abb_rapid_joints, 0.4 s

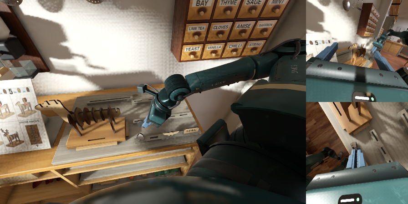R joints 101 82 -119 140 -114 51 23, 350 -232 129, 35 30 -89, 65 -76 -1, 5. L joints 37 31 -6 72 -55 86 -72, 539 213 279, 12 -99 10, -99 -12 1, 110. Torso joints 428. Base. Head -40 44. Camera 92 -53 541, 56 -46 -69, -64 -77 0
T_ROB_R: MoveAbsJ [100.6,82.2,-118.9,139.8,-113.6,51.3,22.9], vmax, fine, tool0;
T_ROB_R: g_MoveTo 4.7;
T_ROB_L: MoveAbsJ [36.7,30.8,-6.0,71.9,-55.4,86.0,-71.8], vmax, fine, tool0;
T_ROB_L: g_MoveTo 110.0;
Set_torso [428.2];
Set_base [0.0,0.0,0.0];
Set_head [-39.7,43.6];

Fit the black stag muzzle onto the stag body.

T_ROB_R: MoveAbsJ [106.1,61.3,-107.5,137.2,-110.1,65.7,57.4], vmax, fine, tool0;
T_ROB_R: g_MoveTo 0.0;
Set_base [-0.1,0.0,0.0];
